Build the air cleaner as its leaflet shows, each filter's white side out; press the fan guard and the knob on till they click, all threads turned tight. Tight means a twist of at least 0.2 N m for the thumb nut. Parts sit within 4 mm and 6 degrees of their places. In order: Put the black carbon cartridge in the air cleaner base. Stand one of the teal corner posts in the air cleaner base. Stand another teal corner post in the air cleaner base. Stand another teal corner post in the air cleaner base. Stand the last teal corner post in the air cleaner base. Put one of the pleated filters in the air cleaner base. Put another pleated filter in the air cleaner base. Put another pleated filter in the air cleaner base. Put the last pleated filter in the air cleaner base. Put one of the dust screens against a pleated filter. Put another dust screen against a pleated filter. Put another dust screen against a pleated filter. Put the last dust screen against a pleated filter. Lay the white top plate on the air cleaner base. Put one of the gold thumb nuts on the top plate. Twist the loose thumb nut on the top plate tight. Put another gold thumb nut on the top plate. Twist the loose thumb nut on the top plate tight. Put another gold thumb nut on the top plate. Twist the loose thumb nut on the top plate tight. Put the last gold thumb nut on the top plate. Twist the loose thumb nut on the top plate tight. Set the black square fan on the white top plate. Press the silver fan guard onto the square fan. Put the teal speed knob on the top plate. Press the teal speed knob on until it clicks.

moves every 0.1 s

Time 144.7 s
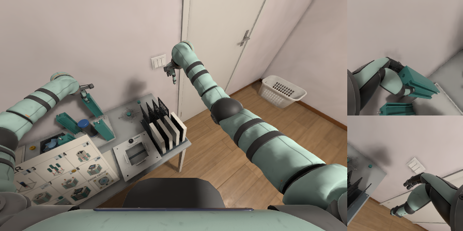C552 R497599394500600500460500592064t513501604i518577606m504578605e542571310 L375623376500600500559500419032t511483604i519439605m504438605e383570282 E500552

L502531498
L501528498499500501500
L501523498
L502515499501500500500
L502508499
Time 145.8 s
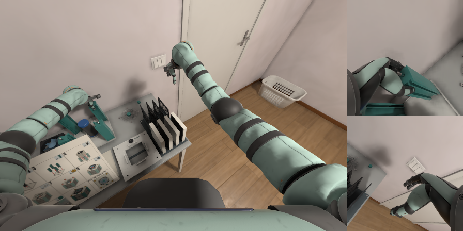C552 R497599394500600500460500592064t513501604i518577606m504578605e542571310 L375638376500600501559501419032t510483604i519439605m504437605e387578283 E500552

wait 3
Lt503485497i500508499m500506499
Lt499500500i500501500m500501500
Lt500501500i500499500m500499500
Lt500501500i500498500m500498500
Lt500501500i500498500m500498500
Lt500502500i500497500m500497500
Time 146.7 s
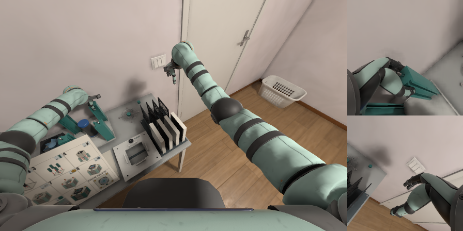C552 R497599394500600500460500592064t513501604i518577606m504578605e542571310 L375638376500600501559501419037t510486604i519436605m504435606e387578283 E500552

Lt501509500i500492500m500493500
Lt502508500i499493500
Lt502505500
hold
Lt501500500
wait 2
L501497499
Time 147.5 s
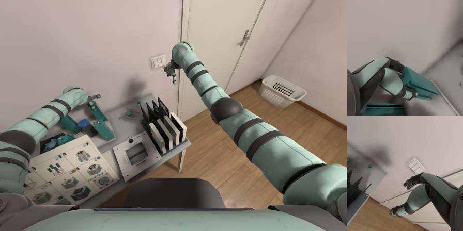C552 R497599394500600500460500592064t513501604i518577606m504578605e542571310 L375638376500600502559501419052t512493604i518429605m504428606e387578283 E500552

L501492499
L501483498
L502471498
L504459498500501499500e490481498
L512460495500504499500
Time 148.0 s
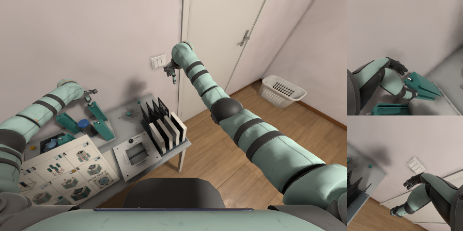C552 R497599394500600500460500592064t513501604i518577606m504578605e542571310 L375627376500600502559501419052t512493604i518429605m504428606e384572282 E500552

L525474491500510500500
L537487489500515500500
L543496487499517500500
L547500486499518500500
L548501485499519500500
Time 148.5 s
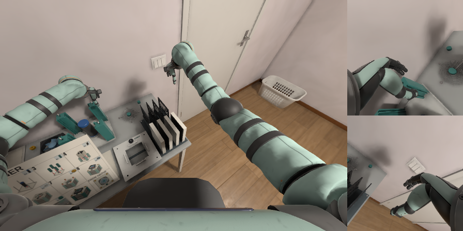C552 R497599394500600500460500592064t513501604i518577606m504578605e542571310 L395620371500600502536502407052t512493604i518429605m504428606e379570277 E500552

L547501486499519499500
L547502486500519499500
L548502485500520499500
L548501485499520500500
L548501486499519500500
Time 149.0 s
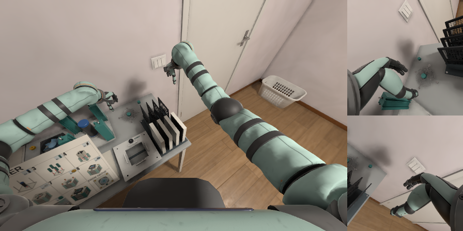C552 R497599394500600500460500592064t513501604i518577606m504578605e542571310 L420622363500600501500501400052t512493604i518429605m504428606e380573277 E500552

L548501486500519499500
L547501485500519499500
L547501485499519500500
L547500486500519500500
L547500486500519500500
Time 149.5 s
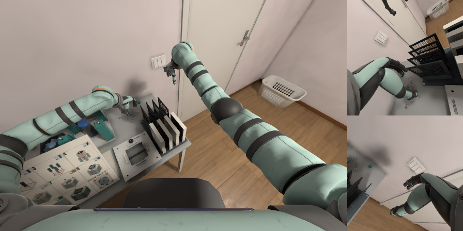C552 R497599394500600500460500592064t513501604i518577606m504578605e541571310 L446623356500600501464501407052t512493604i518429605m504428606e385577281 E500552

L547501486500518500500
L547501486500518499500
L547501485499519499500
L547500486500519500500
L546501486500519500500
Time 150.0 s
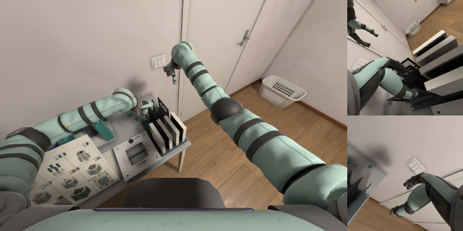C552 R497599394500600500460500592064t513501604i518577606m504578605e541571310 L469624349500600500436500423052t512493604i518429605m504428606e395581289 E500552

L546501486500519500500
L546501486500518500500
L544502486500517500500
L536504488500514500500
L523507492500509500500
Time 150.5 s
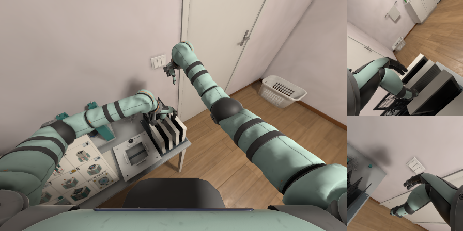C552 R497599394500600500460500592064t513501604i518577606m504578605e541571310 L493626343500600500414500449052t512493604i518429605m504428606e409583298 E500552

L511506496500504499500
L504502498
L500500499500500500500
hold
hold
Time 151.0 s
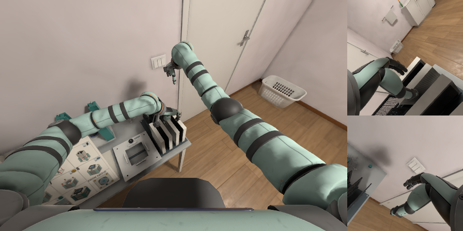C552 R497599394500600500460500592064t513501604i518577606m504578605e541571310 L497629341500600500411500454052t512493604i518429605m504428606e411585298 E500552

hold
hold
L500499499
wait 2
Lt500497500i500502500m500503500
Lt500491500i500508500m500509500
Lt500498500i500502500m500503500
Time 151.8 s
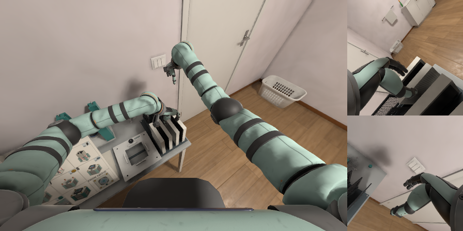C552 R497599394500600500460500592064t513501604i518577606m504578605e541571310 L497629342500600500411500454042t512488604i518433606m504433606e411585298 E500552

Lt501491499i500505499m500503499
Lt500499500i500503500m500503499
Lt500496500i500505500m500505500
Lt500497500i500504500m500505500
Lt500496500i500503500
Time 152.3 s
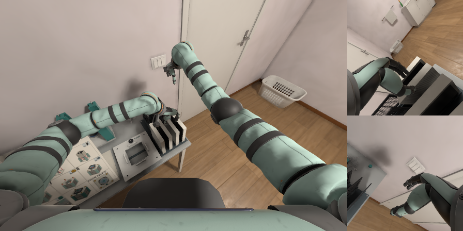C552 R497599394500600500460500592064t513501604i518577606m504578605e541571310 L497629342500600500411500454032t513483604i518438605m504439605e411585298 E500552

Lt501491499i500506499m500503499
Lt500500501i500501500m500501500
Lt500495499i500504499m500503499
Lt499502500i500498500m500500501
Lt500502500
Li500498501
hold
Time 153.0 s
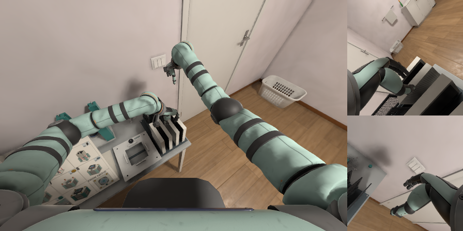C552 R497599394500600500460500592064t513501604i518577606m504578605e541571310 L497629342500600500411500454028t513481604i518440605m504440606e411585298 E500552

hold
L500502498
L499507498
L499513499
L500516499
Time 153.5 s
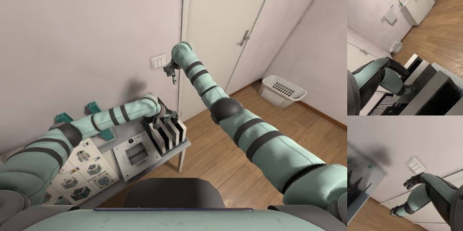C552 R497599394500600500460500592064t513501604i518577606m504578605e541571310 L496633341500600500411500454029t513481604i518440606m504440606e411587297 E500552

L500513498
L501508498
L501503499
hold
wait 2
Lt500495501i500506500m500506500
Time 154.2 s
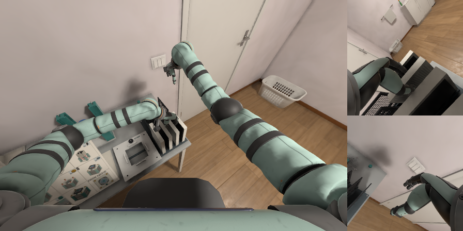C552 R497599394500600500460500592064t513501604i518577606m504578605e541571310 L496637341500600500411500454029t513481604i518440606m504440606e412589296 E500552

Lt500495501
Lt500495500i500506500m500506500
Lt500494500i500506500m500506500
Lt500498500i500502500m500506500
Lt500497499i500503499m500501499
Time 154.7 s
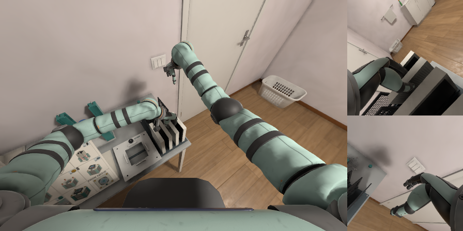C552 R497599394500600500460500592064t513501604i518577606m504578605e541571310 L496637341500600500411500454017t513477606i518447606m504448606e412589296 E500552

Lt501488496i499507497m500503498
Lt502478493i499513496m500506497
Lt502474490i499516494m500508496
hold
Lt502475490i500517493m500509496
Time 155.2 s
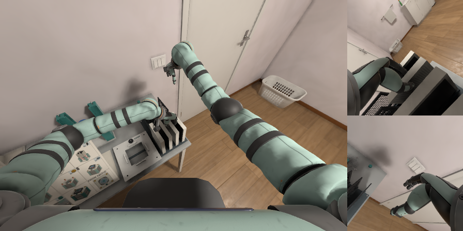C552 R497599394500600500460500592064t513501604i518577606m504578605e541571310 L496637341500600500411500454014t513475605i517448606m504448605e412589296 E500552

hold
hold
Lt503475490i498512496
Lt502475490
hold
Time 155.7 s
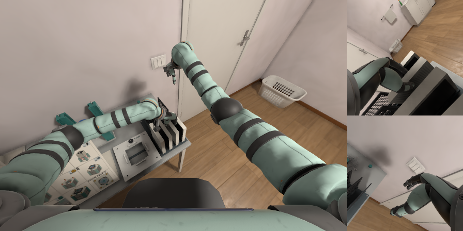C552 R497599394500600500460500592064t513501604i518577606m504578605e541571310 L496637341500600500411500454014t514475605i519448606m504449605e412589296 E500552

Lt501476490
hold
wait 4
L501488499
L501477499
L501463499
